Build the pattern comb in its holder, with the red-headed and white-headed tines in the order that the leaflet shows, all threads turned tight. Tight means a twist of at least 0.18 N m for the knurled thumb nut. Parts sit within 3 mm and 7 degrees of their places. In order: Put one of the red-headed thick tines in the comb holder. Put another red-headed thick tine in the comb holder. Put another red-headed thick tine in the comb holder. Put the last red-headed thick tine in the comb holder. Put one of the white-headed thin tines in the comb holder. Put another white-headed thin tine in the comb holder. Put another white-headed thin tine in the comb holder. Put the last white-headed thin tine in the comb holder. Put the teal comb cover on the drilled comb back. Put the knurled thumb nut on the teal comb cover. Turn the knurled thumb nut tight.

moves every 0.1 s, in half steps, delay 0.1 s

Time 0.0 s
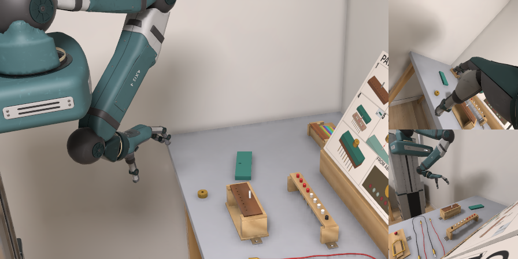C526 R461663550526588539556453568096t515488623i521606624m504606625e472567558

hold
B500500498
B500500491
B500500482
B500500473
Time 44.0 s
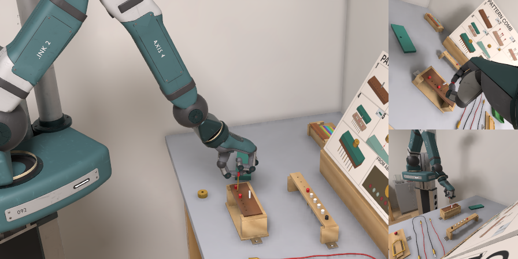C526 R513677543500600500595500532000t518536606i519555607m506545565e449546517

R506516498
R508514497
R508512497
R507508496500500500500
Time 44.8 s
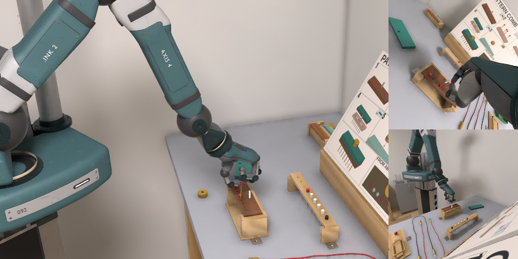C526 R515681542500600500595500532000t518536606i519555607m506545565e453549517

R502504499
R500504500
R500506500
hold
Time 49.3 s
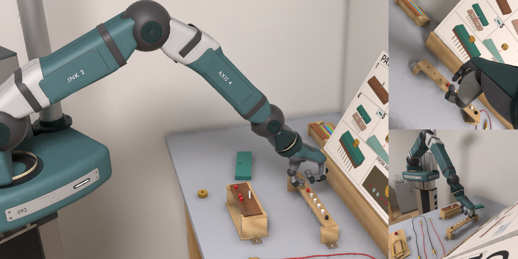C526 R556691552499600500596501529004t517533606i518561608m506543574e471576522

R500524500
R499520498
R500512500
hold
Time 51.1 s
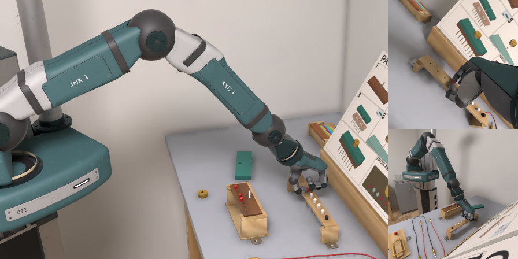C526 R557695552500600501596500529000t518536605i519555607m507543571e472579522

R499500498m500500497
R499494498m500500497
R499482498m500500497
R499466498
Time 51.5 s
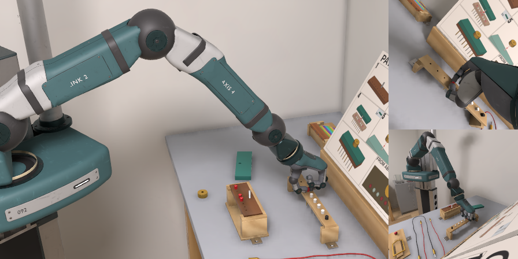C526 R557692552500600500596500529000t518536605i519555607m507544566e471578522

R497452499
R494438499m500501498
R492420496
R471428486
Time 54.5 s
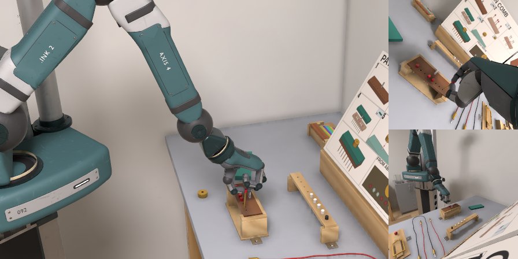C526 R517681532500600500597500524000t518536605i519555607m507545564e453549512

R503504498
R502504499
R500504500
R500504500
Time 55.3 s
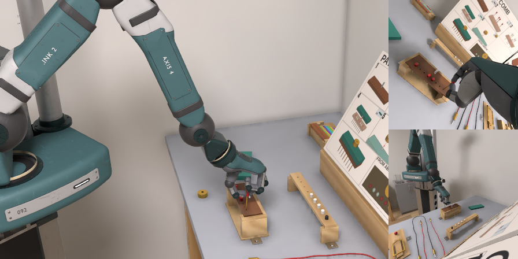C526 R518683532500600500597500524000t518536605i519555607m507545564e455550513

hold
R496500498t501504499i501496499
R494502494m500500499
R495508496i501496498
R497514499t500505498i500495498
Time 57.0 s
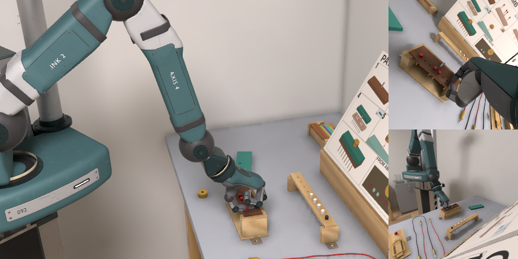C526 R517692531500600500597500523000t517536606i519555608m507544563e460556514

Rt500496501i499504500
Rt500496501
Rt500498500i499504500m500500501
Rm500499505
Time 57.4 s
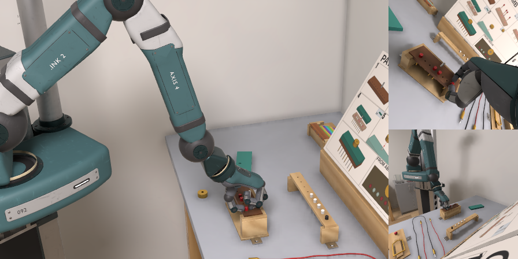C526 R517691531500600500597500523005t517532607i518559608m507544563e460556514

Ri500502500m500500506
Rm500500506
Rm500500506
R500488500
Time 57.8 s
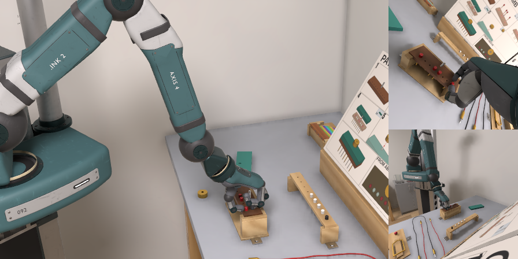C526 R517691531500600500597500523005t517532606i518561608m507544571e460556514

R500468500m499500503
R511458505
R532458512m500500501
R561472522
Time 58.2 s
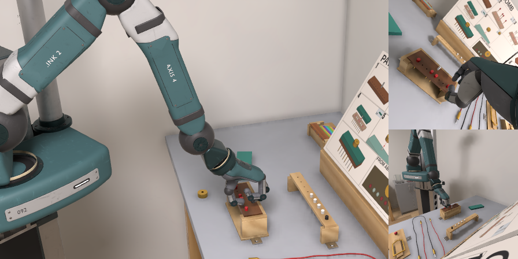C526 R519685532500600500597500524005t517532606i518561608m506544574e456552513

R581492530500498500500
R588504535
R590506534500498500500
R590508534
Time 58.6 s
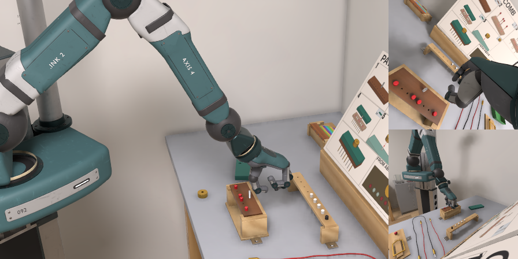C526 R536683539500600500597500525005t517532606i518561608m506544574e462559515

R590508534499498498500
R578516530
R558532521
R534540511501500497500
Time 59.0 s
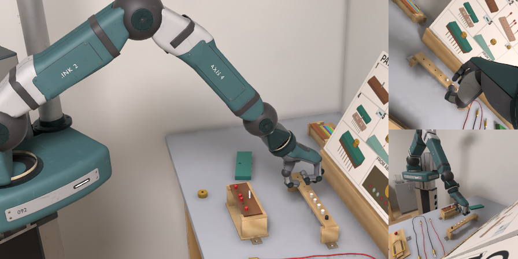C526 R556688546499600500596501526005t517532606i518561608m506544574e469572518

R513538506
R503530501
R499522498
R499516498
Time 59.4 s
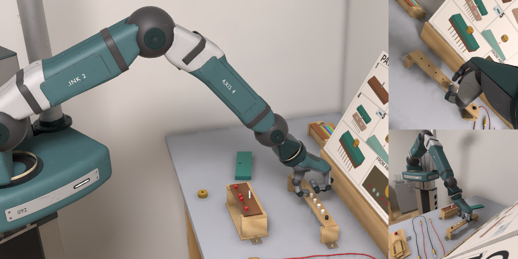C526 R558694546500600500596500526005t517532606i518561608m506544574e472578519

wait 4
Rt500501500
hold
Rt501501500i499501501
hold
Rt500504500i500496500
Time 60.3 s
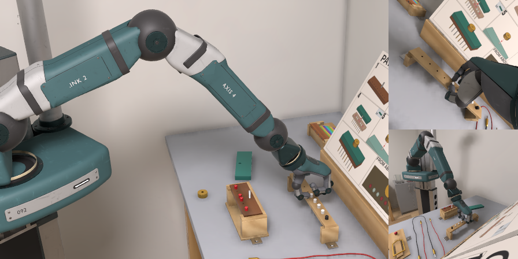C526 R558695546501600500596499526004t518533606i518561607m506544574e472578519

hold
Ri501495500
Rt500502500i500496501
Rt500497500i500500501
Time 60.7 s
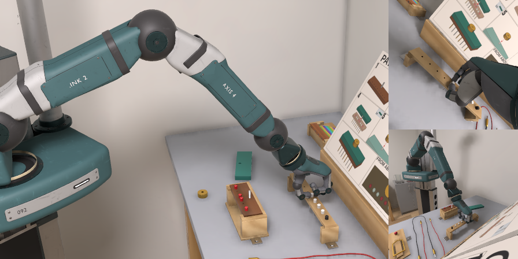C526 R558695546501600500596499526000t517536606i519557608m507544574e472578519

Rt500500499i500499499m500500499
Rt501502498i501498498m500500497
Ri501497498
Ri500497499m500500497
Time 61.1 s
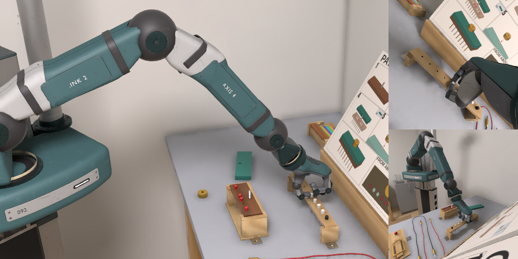C526 R558695546500600500596500526000t518536606i519556606m507544572e472578519

Rt500502499m500500497
Ri500498500m500500497
R499500498m500500497
R499492498m500500497
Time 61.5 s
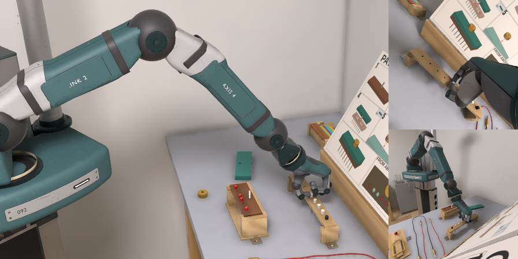C526 R558695546500600500596500526000t518536606i519555607m507544569e472578519

R500480500t500503499m500500497
R500464500i501497499
R500450500m500501498
R496436501
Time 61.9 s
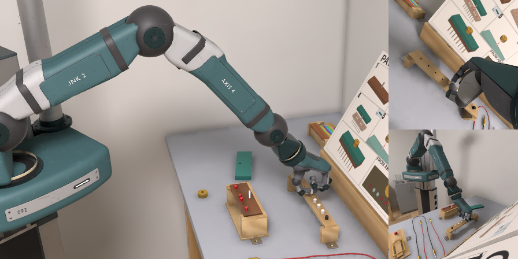C526 R557690546500600500596500526000t518536606i519555607m507544565e470573518

R488422501i500497499
R466428506500498500500
R430456511498494501500
R406482515498492501500
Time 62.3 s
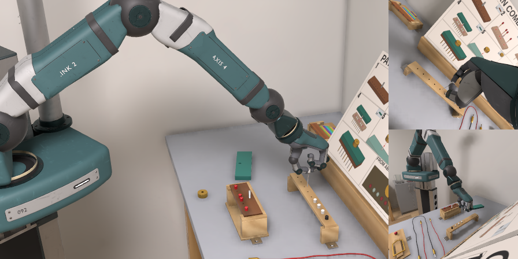C526 R552675547501600500596499528000t518536606i519555608m507545564e462560518

R400496516501492502500
R399502518501492502500
R399504518499490503500
R406504517498490501500
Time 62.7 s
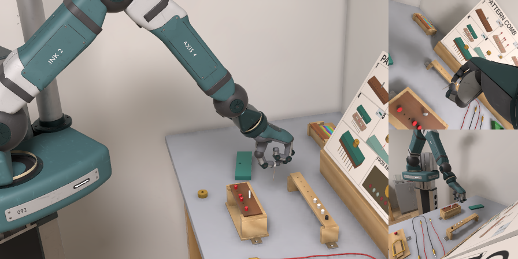C526 R530674550501600500594499534000t518536606i519555608m507545564e453550519

R419502516500492500500
R437502511501494502500
R455502508499494503500
R474502508
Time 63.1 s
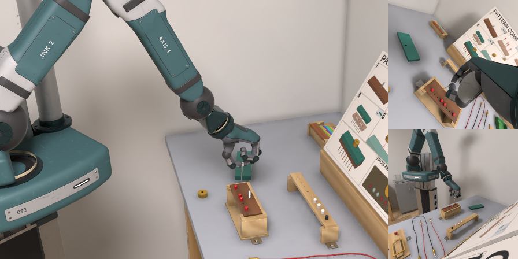C526 R514674553500600500592500539000t518536606i519555608m507545564e447546520

hold
R498500501
hold
hold
hold
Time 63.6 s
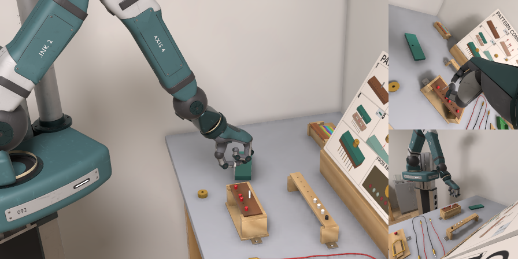C526 R512675553500600500592500540000t518536606i519555608m507545564e447546521

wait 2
R497508499
R496518498
R501520497
R505518497
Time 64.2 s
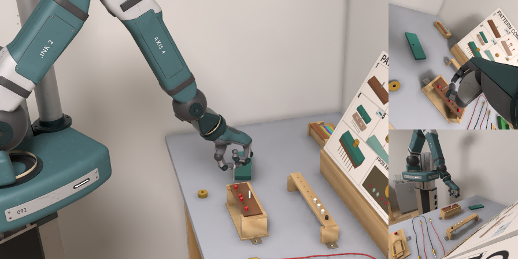C526 R512677553500600500592500540000t518536606i519555608m507545564e449547521

R508514497500502500500
R508512497
R506510498
R504508499
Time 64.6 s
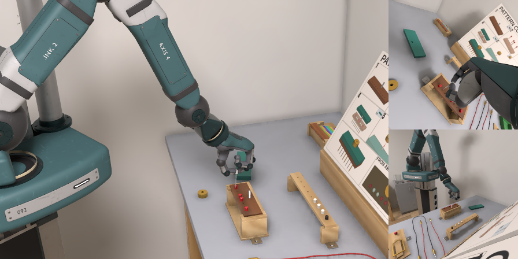C526 R513680553499600500592501539000t518536606i519555608m507545564e451550522

R503506498
R503504498
R502504499
R500504500
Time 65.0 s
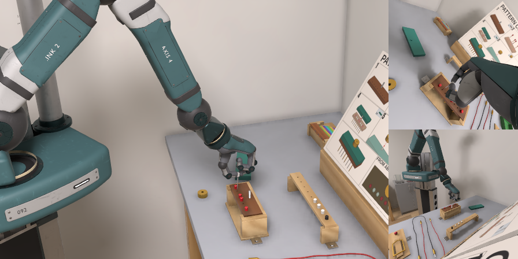C526 R514681552500600500592501539000t518536606i519555608m507545564e452551522

R500504500
R500504500
hold
hold
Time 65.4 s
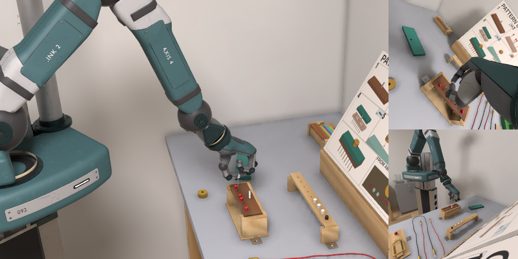C526 R514682553500600500592501539000t518536606i519555608m507545564e452551522

R500500500i501496498
hold
Rt500503499
R496500498t500504499i500496497
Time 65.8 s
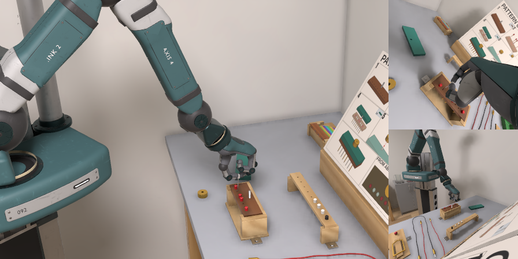C526 R514682553500600500592500539000t518536606i519555607m507545564e452551522

R492502496m500500499
R493508497i501495497
R497516499t501505498
R500520500
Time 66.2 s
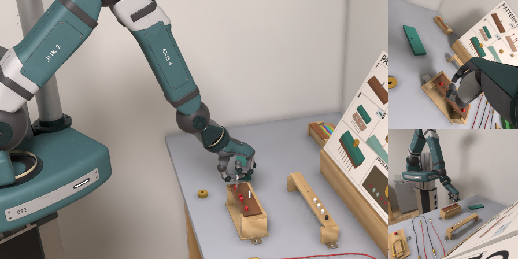C526 R513684552500600500592500539000t517536606i519555607m507545563e453552523

R500522500
R500522500
R499522498
R499520498
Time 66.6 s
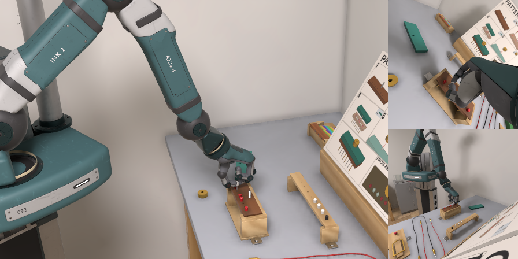C526 R513689552500600500592501539000t518536606i519555607m507545563e456556524

R500516500
R498510501
hold
hold
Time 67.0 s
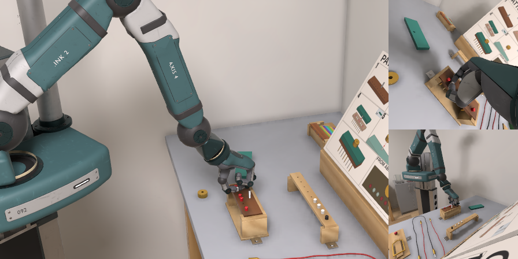C526 R513692552500600500592501539000t518536606i519555607m507545563e457557524

R499500498t500503498i500497498
Rt500501499i500499499
Rt500499500i500501500
Rt500497501i500503500
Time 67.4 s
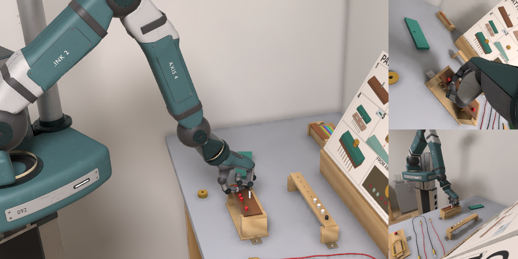C526 R513692552500600500592500539000t517536606i519555607m507545563e457557524

Rt500496502i499503500
Rt500497500
Rt500500499i499503500m500499504
Rm500499505
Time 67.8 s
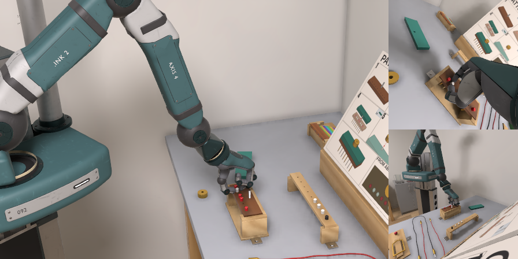C526 R513692552500600500592500539004t517532607i518559607m507544564e457557524

Rm500499507
R500498500m500500506
R500494500t500499500m500500505
R500478500
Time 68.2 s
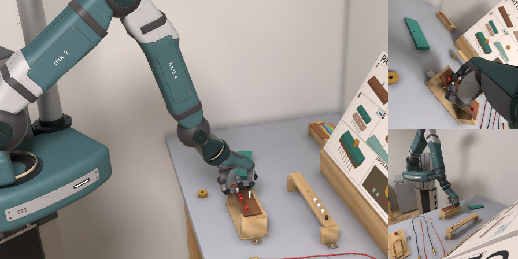C526 R513691552500600500592500539004t517533606i518561607m507543571e457557524

R504460499502502499500
R526456492500504500500m499500501
R555464485500506500500
R580484480500510500500
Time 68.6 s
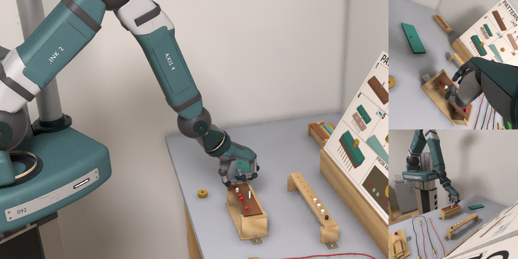C526 R517683551500600500593500537004t517533606i518561607m506543574e455553521

R594500475500512500500
R599506472500512500500
R599508472500510500500
R599508472499510498500
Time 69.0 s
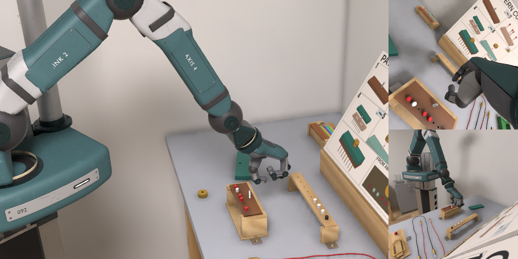C526 R537683546499600500596501529004t517533606i518561607m506543574e463561518

R595510473501508497500
R576522478501508497500
R557536481
R532540490
